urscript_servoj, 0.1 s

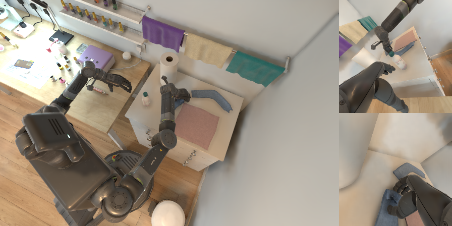R joints 69 -8 -69 38 22 -72 73, 655 7 343, 0 0 -100, 92 -39 0, 45, tips 15 17 125, 21 77 125, 4 77 125, -13 77 122, -28 79 109. L joints 7 38 13 120 73 -86 -30, 392 280 431, 11 -14 -98, -63 75 -18, 96, tips 15 12 123, 21 -106 124, 4 -106 125, -13 -107 122, -28 -104 102. Torso joints 297. Base. Camera 148 -302 1397, 33 25 -91, 69 -73 5
servoj([1.2026, -0.1357, -1.2086, 0.6644, 0.3867, -1.2548, 1.2713]) # right
rq_move(135) # right
set_thumb([0.015, 0.017, 0.125]) # right
set_index([0.021, 0.077, 0.125]) # right
set_middle([0.004, 0.077, 0.125]) # right
set_ring([-0.013, 0.077, 0.122]) # right
set_little([-0.028, 0.079, 0.109]) # right
servoj([0.1251, 0.6681, 0.2184, 2.0952, 1.2735, -1.4987, -0.5310]) # left
rq_move(0) # left
set_thumb([0.015, 0.012, 0.123]) # left
set_index([0.021, -0.106, 0.124]) # left
set_middle([0.004, -0.106, 0.125]) # left
set_ring([-0.013, -0.107, 0.122]) # left
set_little([-0.028, -0.104, 0.102]) # left
set_torso([0.297])
set_base([0.000, 0.000, 0.0000])

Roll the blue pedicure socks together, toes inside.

servoj([1.2157, -0.1300, -1.2069, 0.6782, 0.3987, -1.2714, 1.2709]) # right
set_thumb([0.015, 0.016, 0.125]) # right
set_index([0.021, 0.077, 0.126]) # right
set_little([-0.027, 0.079, 0.109]) # right
set_base([0.000, 0.000, 0.0001])
